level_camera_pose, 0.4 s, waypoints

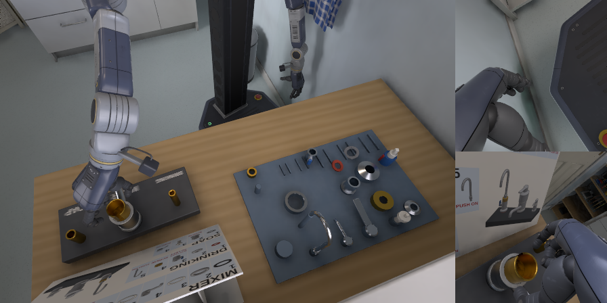R -256 563 184, 0 100 0, -62 0 -79, 41, tips 15 8 118, 15 86 119, 6 44 74, -10 40 65, -22 39 59. L 324 1070 1029, -28 87 40, -50 -49 72, 96, tips 15 12 123, 21 -106 124, 4 -106 125, -13 -107 122, -28 -104 102. Base. Camera 1505, 0 86 50, 100 0 0
R436641296500600500438500421041t500500500i500500500m500500500r500500500l500500500 L581767507472587540450451572096t500500500i500500500m500500500r500500500l500500500 B500500500

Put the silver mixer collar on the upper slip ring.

R436637296500600500438500421041l501500500
